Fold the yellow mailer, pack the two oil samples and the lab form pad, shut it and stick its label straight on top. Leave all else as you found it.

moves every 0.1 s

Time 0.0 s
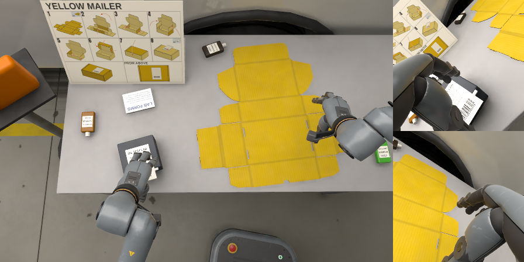C575 R587702317500600500516500599096t517487622i529606624m506607625r482607621e658667243 L465718275500600499483499401096t517513622i529394623m506393625r482393621e450704170

hold
R500498500 L500498500
R500494500e500494500 L500494500e500494500
R500489500e500488500 L500488500e500488500
R500483499e500483500 L500483500e500483499
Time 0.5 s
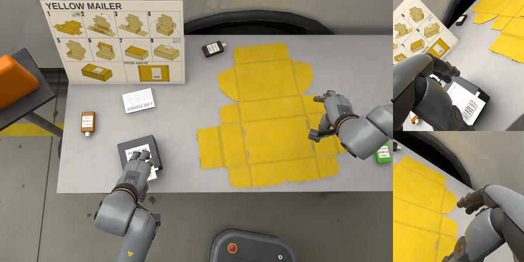C575 R587700317500600500516500599096t517487622i529606624m506607625r482607621e658664243 L465715276500600499483499401096t517513622i529394623m506393625r482393621e449701170

R500479499e500480500 L500479499e500481500
R500474500e500477500 L501474499e499478501
R500475500e500477500 L501475500e499478501
R500477500e500478500 L500477500e500478501
R500479500e500478500 L500479500e500478500
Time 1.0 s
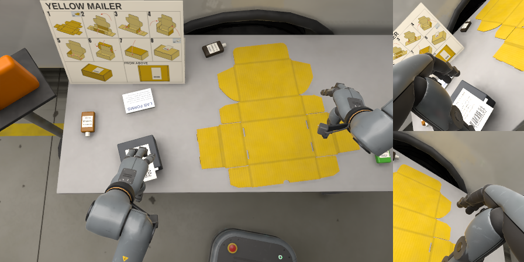C575 R587685317500600500516500599096t517487622i529606624m506607625r482607621e657652243 L465701275500600499483499401096t517513622i529394623m506393625r482393621e449690171

R500479500e500479500 L500479500e500478500
R501479500e500479500 L500479500e500479500
R501478500e500479500 L500479500e500479500
R500478500e500479500 L500479500e500479500
R500479500e500479500 L500479500e500479500
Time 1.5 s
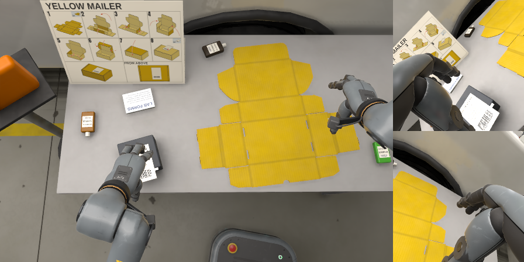C575 R587675317500600500516500599096t517487622i529606624m506607625r482607621e657640243 L465691275500600499483499401096t517513622i529394623m506393625r482393621e449678171

R500479500e500479500 L500479500e500479500
R500480500e500479500 L500480500e500479500
R500479500e500479500 L500479500e500479500
R500479499e500479500 L500479500e500479500
R500479499e500479500 L501479500e500480500
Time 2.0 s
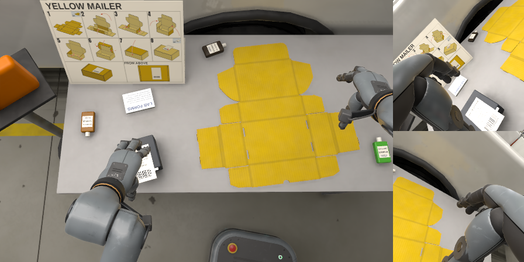C575 R587662317500600500516500599096t517487622i529606624m506607625r482607621e657629243 L465678276500600499483499401096t517513622i529394623m506393625r482393621e449666171

R500480500e500480500 L501480500e500480500
R500481500e500481500 L500481500e500480499
R500484500e501482500 L500484500e501481498
R501489500e501485500 L500488500e501484497
R501495500
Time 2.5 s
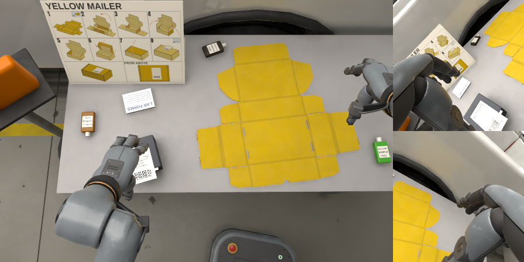C575 R587654317500600500517500599096t517487622i529606624m506607625r482607621e658619243 L465670276500600499483499401096t517513622i529394623m506393625r482393621e449656170

L500499499
hold
hold
hold
hold
B494500506
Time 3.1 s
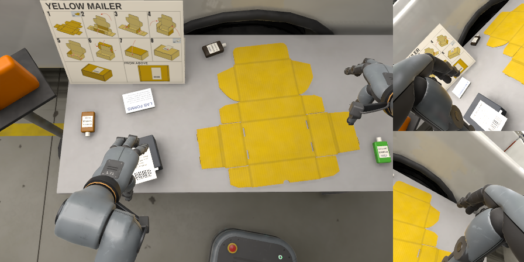C575 R587654317500600500516500599096t517487622i529606623m506607625r482607621e658618243 L465670275500600499483499401096t517513622i529394623m506393625r482393621e450656170

B480500520
R498498497 B465499535
L497497492 B458498544
L496497490 B461498541
L499499497 B472499528
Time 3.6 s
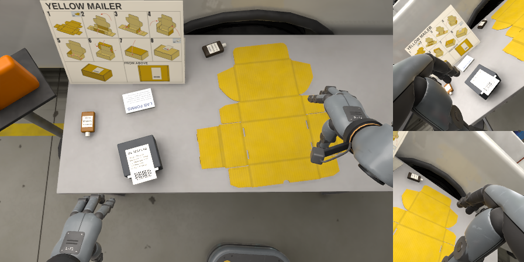C575 R564653297500600501503499600096t517487622i529606623m506607625r482607621e646618237 L448669240501600500496500400096t517513622i529394623m506393625r482393621e448656139

B488500509
R506506512 L506502512
hold
hold
hold
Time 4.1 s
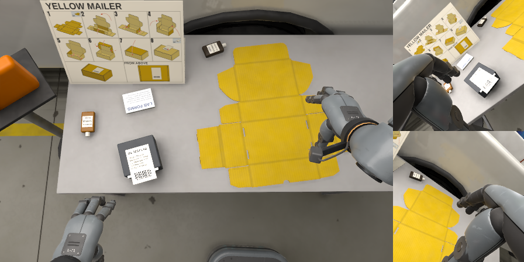C575 R565654300500600500503500600096t517487622i529606623m506607625r482607621e645618235 L450670242500600499496499400096t517513622i529394623m506393625r482393621e448656134

hold
hold
L501500503
hold
hold
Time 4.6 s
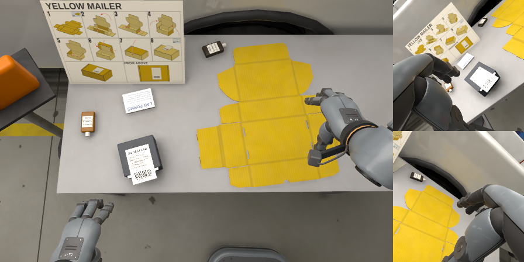C575 R565654299500600500503500600096t517487622i529606623m506607625r482607621e644618235 L449670241500600499497499400096t517513622i529394623m506393625r482393621e448656134

hold
R497500497500500502500
R493503497498501506500
R487505496495502511500
R479506493492503516500e500508502
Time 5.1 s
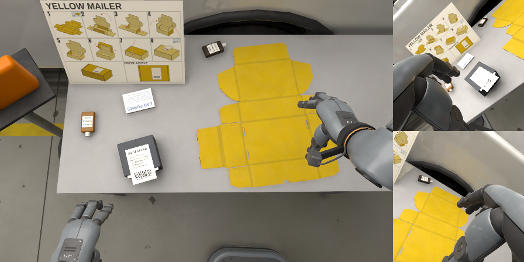C575 R560655297488599495504505600096t517487622i529606623m506607625r482607621e644620235 L449670240500600499497499400096t517513622i529394623m506393625r482393621e448656134

R471505489490505522500e500509502
R465503486487507527500e502513502
R462498484482510532500e501517503
R461491486478513537500e502521503
R461484488473516541500e504525502
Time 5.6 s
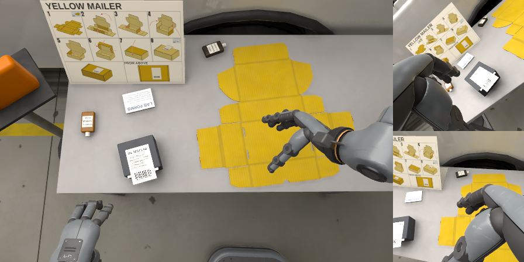C575 R538653288434570474509541591096t517487622i529606623m506607625r482607621e645628237 L449670240500600499497499400096t517513622i529394623m506393625r482393621e448656134

R464474493467519544500e502526502
R471465501461522546500e504529501
R482460512455525547500e504531499
R495458525449526549500e504532498
R510461540443527550500e504534496
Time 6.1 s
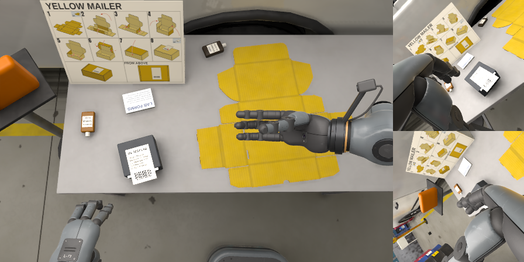C575 R526629295403475497475592531096t517487622i529606623m506607625r482607621e646643237 L449670240500600499497499400096t517513622i529394623m506393625r482393621e448655134

R527471554438527550500e503535495
R542487564434526551500e503536493
R555507571432525552500e503538490
R565530572430524552500
R570554566430524553500
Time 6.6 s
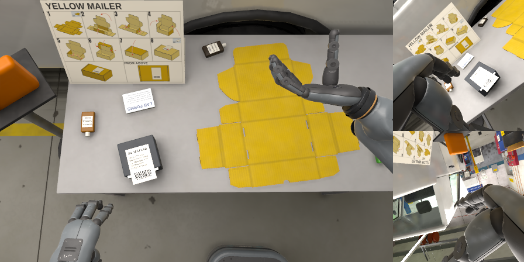C575 R555632334466466588406522472096t517487622i529606623m506607625r482607621e647661233 L449670240500600499497499400096t517513622i529394623m506393625r482393621e448656134

R571574556431524554500
R568591542433524553500
R562602526436524552500
R555606509439525551500
R548602495443527547500
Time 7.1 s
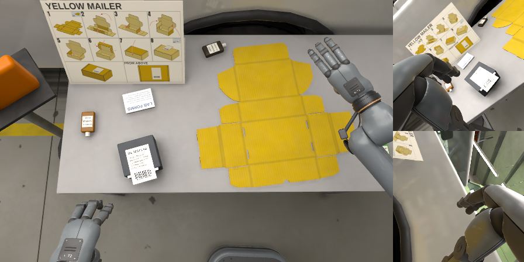C575 R590687350492566575438438548096t517487622i529606623m506607625r482607621e649678225 L449670240500600499497499400096t517513622i529394623m506393625r482393621e448656134

R540588485448527541500
R533567480456525533500
R527546480464522525500
R523530481471518518500
R519520483477515514500
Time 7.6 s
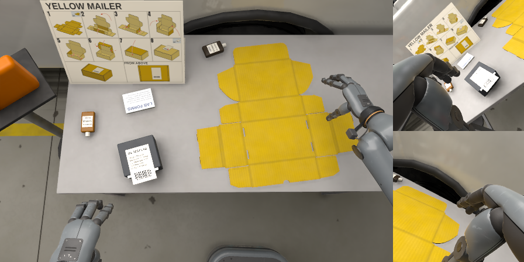C575 R605717338468592523496474597096t517487622i529606623m506607625r482607621e650686218 L449670240500600499497499400096t517513622i529394623m506393625r482393621e448656134

R515513485481512511500e506500497
R511510486484509508500e506498498
R508506489488507505500
R506504493492505504500
R503502496496503502500
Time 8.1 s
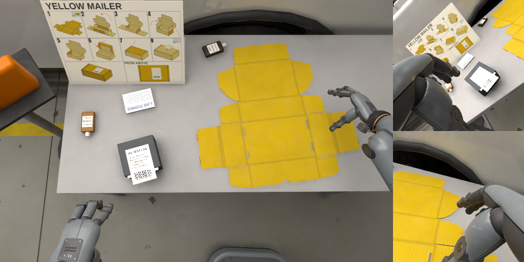C575 R609721331458591507512498599096t517487622i529606623m506607625r482607621e652686217 L449670240500600499497499400096t517513622i529394623m506393625r482393621e448655134

hold
R500500500
hold
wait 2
Le500510505
Le501521510
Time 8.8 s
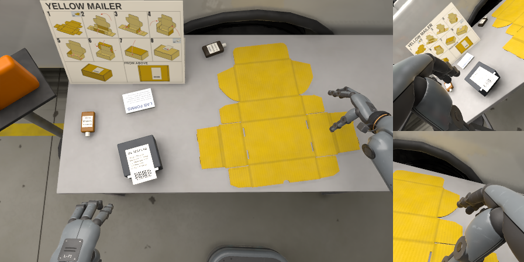C575 R609721331458591507513498599096t517487622i529606623m506607625r482607621e652686217 L449669240500600499497499400096t517513622i529394623m506393625r482393621e448657135

Le502525512
Le502523513
R500502500 L501502501e503523514
R500511500 L512511512500499498500e501515513
R500523500 L525521525500498496500
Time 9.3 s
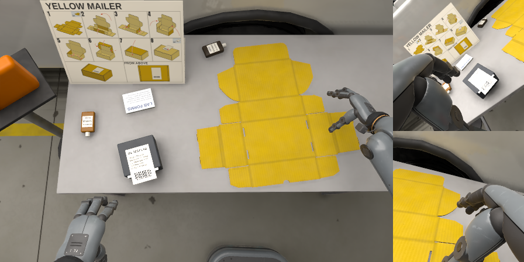C575 R609724331458591507513498599096t517487622i529606623m506607625r482607621e651686217 L453673244502600499498499400096t517513622i529394623m506393625r482393621e449669142

R501530500 L532526531500498495500
R501529500500499501500 L533527532501498495500
R500519499 L533527532501498495500e496504520
L533527532502498495500
L532527532502498494500
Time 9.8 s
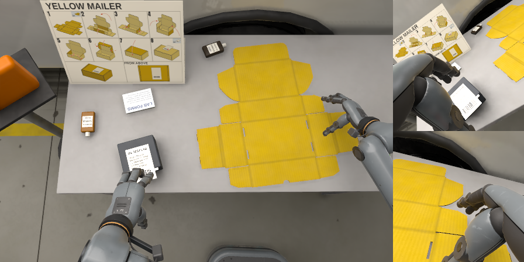C575 R609734331458590507512498599096t517487622i529606623m506607625r482607621e649689216 L471688261512599500501500400096t517513622i529394623m506393625r482393621e446669152

L532527532501497494500
L532527532501497495500
L533527532502498495500
L532527532502498494500
L531527532501497494500e509519533
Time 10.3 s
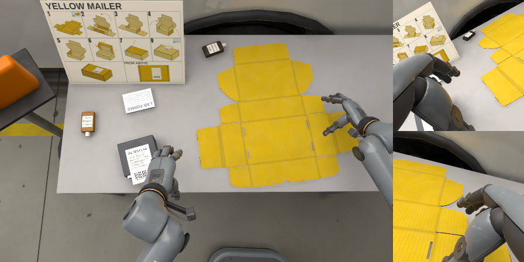C575 R609734331458590507512498599096t517487622i529606623m506607625r482607621e649689216 L489703278521598502506500400096t517513622i529394623m506393625r482393621e446670168

L531527532501497494500
L533527533502498494500
L533527533502498495500
L532527532502497495500
L532527532502497494500
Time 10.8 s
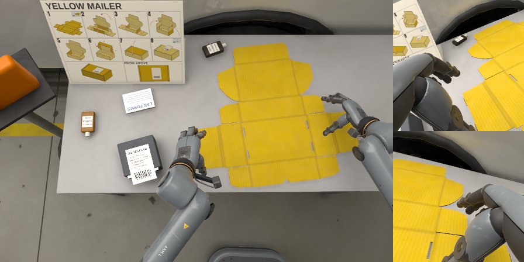C575 R609734331458590507512498599096t517487622i529606623m506607625r482607621e649689216 L505716294530595504510501400096t517513622i529394623m506393625r482393621e455683186

L532528532501498494500
L532528532501498495500
L532527532501497495500
L532527532501497494500
L531527531501497494500
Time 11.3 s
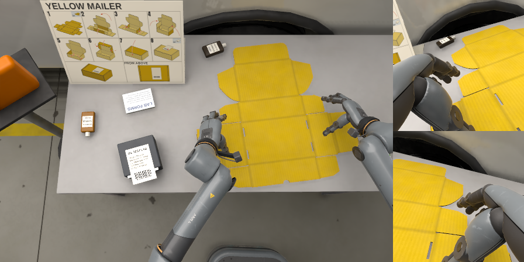C575 R609734331458590507512498599096t517487622i529606623m506607625r482607621e649689216 L525732313540591506514501401096t517513622i529394623m506393625r482393621e472693201

L520518520
hold
L500500500
hold
hold
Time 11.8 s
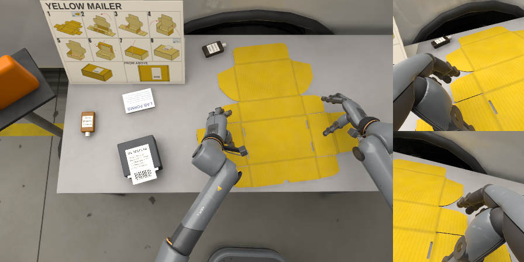C575 R609734331458590507512498599096t517487622i529606623m506607625r482607621e649689216 L528735317541591508516501401096t517513622i529394623m506393625r482393621e478694205

hold
R501518500 L503519501
R501534499 L504535500500501499500
R501533499501501499500 L503534500
R501521500 L501523500
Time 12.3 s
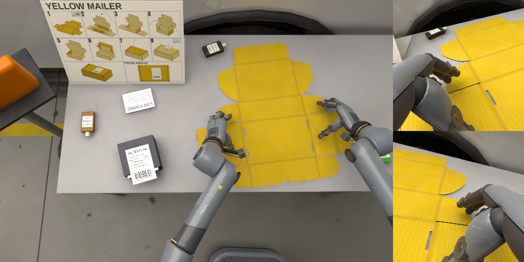C575 R609746331458591507512498599096t517487622i529606623m506607625r482607621e646690216 L529747317542590507515501401096t517513622i529394623m506393625r482393621e481697204

R500511497500500500500 L500511497
R499505491 L500504493500502500500
R499504479498498500500 L499503483499506500500
R500503468497497500500r500496501 L498502474498511500500r500503501
R502503461497497501500 L497502469498514500500
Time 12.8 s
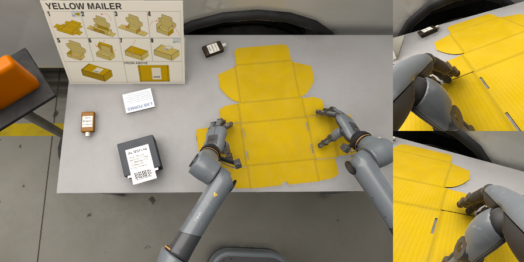C575 R609747321459591506509498600096t517487622i529606623m506607625r482611619e650695209 L529748309542591503503502400096t517513622i529394623m506393625r482389620e477697200

R504503459498497501500r501493502 L496502468498515500500r501506502
R505503459498496501500r501493503e525507468 L495502469498515500500
R506503460497496501500r501493503e525504469 L494502470498516499500r501506502
R506504460497496501500r501493503e522503469 L494502471498516499500r501506502e475481492
R505504459498496500500r501492502e520502468 L495502471498516500500e478481493
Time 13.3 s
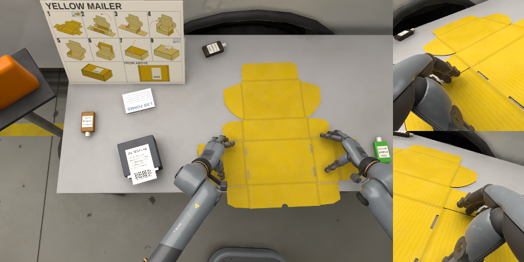C575 R612746300458591504502497600096t517487622i529606623m506607625r482610621e662699191 L526748292541591491475502403096t517513622i529394623m506393625r482392621e464690194

R505504458497496500500r501491502 L495502471498516500500r501507502e482482493
R505504462497497501500 L496502473498515500500e485484494
R503504476497498501500r501492502 L497502483498509500500
R501504490 L499502493
hold
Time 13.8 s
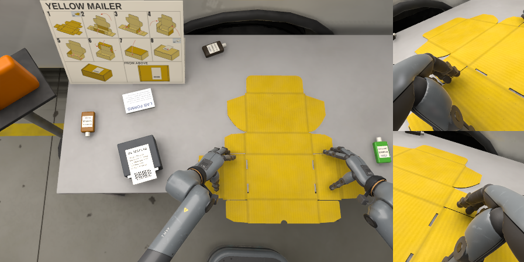C575 R614746288458591502498497600096t517487622i529606623m506607625r482606621e668699179 L524748284539591484459502409096t517513622i529394623m506393625r482394621e457683191

hold
R503491503498503507500 L500490500501505504500r500503501
R508480509498506514500r501494502 L503479501503509507500
R516480524499506516500r500501500 L522482499505509508500r500498499
R522488536500506515500r499505499 L541496493506509508500r500496499
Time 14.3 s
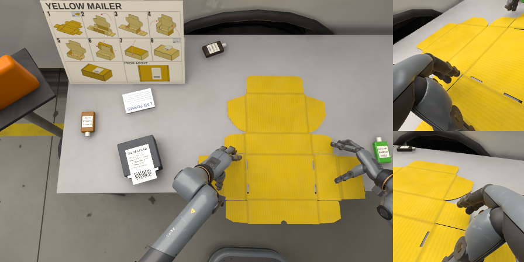C575 R618740295442582504506499600096t517487622i529606623m506607625r483602623e670697181 L529742283528595486449502414096t517513622i529394623m506393625r482396622e457681193

R524494541500507515500r499506498 L550502490506509508500
R524495542500507515500 L550503490506508507500
R524495541500507515500 L550502490506508507500
R523496539501507515500 L550502490506509507500
R517499534501507515500 L550502490506509507500
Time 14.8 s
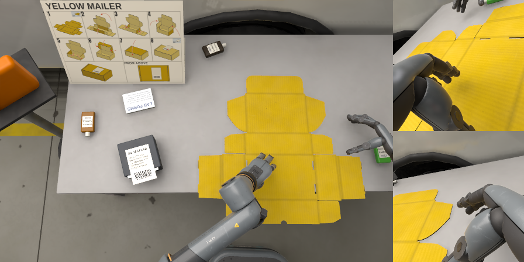C575 R630736318422562513518502598096t517487622i529606623m506607625r482607621e666693197 L556744278513599494435504424096t517513622i529394623m506393625r482394621e468690200

R510502528500507515500 L550502490506508507500
R502506519500507515500 L549502490506508507500
R496508512501506513500 L545503491506508507500
R496505506500504508500 L528508493505505504500
L509514496506502501500
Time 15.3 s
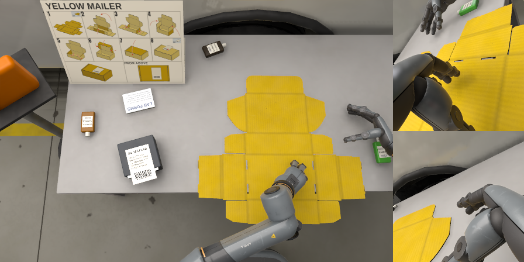C575 R630738326412543521526507596096t517487622i529606623m506607625r482607621e657693206 L577746274502600504426504433096t517513622i529394623m506393625r482394621e483697207

R499500500500501500500 L499514497508500500500
R499500499 L497509497511499501500
L498505496515500501500
L498506495517500501500
L497506495518500500500
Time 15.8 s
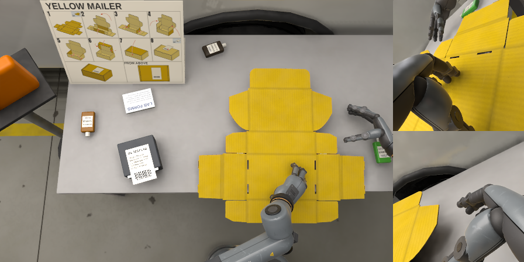C575 R630738326413543522527506596096t517487622i529606623m506607625r482607621e657693206 L577748273500597525426517435096t517514622i529394623m506393625r482394621e483702197

L497505496519500500500
L497506497519500500500
R497500501 L496506498518500500500t501498501
R482500501 L496507499512500499500
R465501501
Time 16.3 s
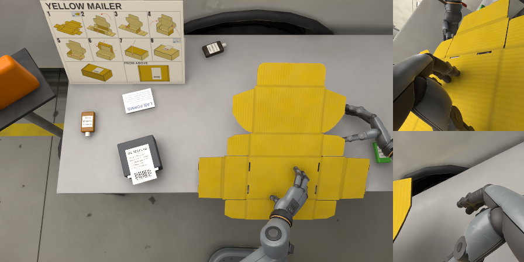C575 R627738325413543522527506596096t517487622i529606623m506607625r482607621e656694205 L577747271500585553426536443096t516514622i529394623m506392624r482394621e487709181

R457501501
R457500501 L496507505499500499500t502498501
R458500501 L496508506493500499500
R461501501 L496508508487500499500t503498501
R475501502501500500500 L496509508484500499500m500502501
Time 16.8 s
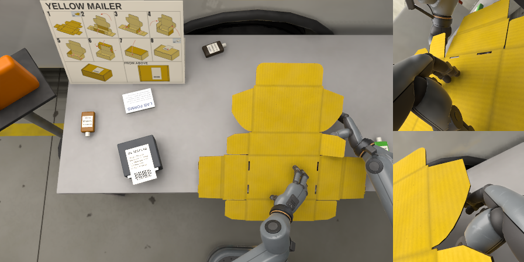C575 R603738325413544522527506596096t516488622i529606623m506607625r482607621e650698204 L577747272501591542426529440096t517514622i529394623m506393624r482394621e485707186

R490499502502500499500 L496509507483500500500
R496498501501499499500 L497511506482500500500
R497498500501499499500t504497499 L498512506481500501500
R497497501501500498500t507496499 L498512504481499503500
R497497501501500498500t508495499 L497512502480499505500t500497501e503485529
